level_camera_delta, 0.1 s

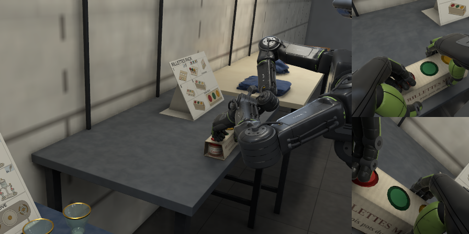R 233 558 1372, -21 97 11, -87 -23 43, 75, tips 15 -2 124, 21 88 125, 4 88 125, -12 90 122, -30 107 101. L 228 513 1256, 35 85 40, 82 -7 -57, 29, tips 15 -25 124, 21 -69 125, 4 -69 125, -12 -70 121, -28 -71 109. Base. Camera 1427, 2 34 94, 100 -5 0

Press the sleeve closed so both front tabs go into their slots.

R500501500500500500488t500508500i500504499m500505500r499508498l500501500 L500500500500500500501t500500500i500500500l500501500 B500500500
